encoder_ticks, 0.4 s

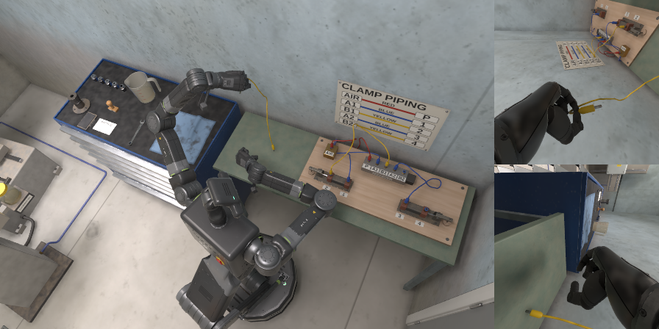R joints 86 6 -84 115 39 -54 -15, 379 208 100, 73 33 -60, -42 91 -2, 12, tips 17 28 106, 18 66 108, 7 43 74, -10 41 66, -22 39 59. L joints 146 52 -87 87 103 -76 -44, 499 264 481, 72 27 -64, -34 94 0, 0, tips 18 -38 106, 20 -52 108, 7 -45 63, -10 -43 55, -22 -42 51. Torso joints 234. Base. Camera -91 -534 1594, 25 42 -87, 66 -73 -16
3025,2120,1091,3359,2495,1434,1879,12,17,28,106,18,66,108,7,43,74,-10,41,66,-22,39,59,3703,2636,1059,3035,3224,1182,1545,0,18,-38,106,20,-52,108,7,-45,63,-10,-43,55,-22,-42,51,234,0,0,2048

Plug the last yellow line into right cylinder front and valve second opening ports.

3079,2238,977,3244,2744,1734,1548,12,17,28,106,18,66,108,7,43,74,-10,41,66,-21,39,59,3704,2638,1059,3035,3224,1182,1544,0,19,-50,100,22,-41,101,7,-45,62,-10,-43,55,-21,-41,51,234,0,0,2048
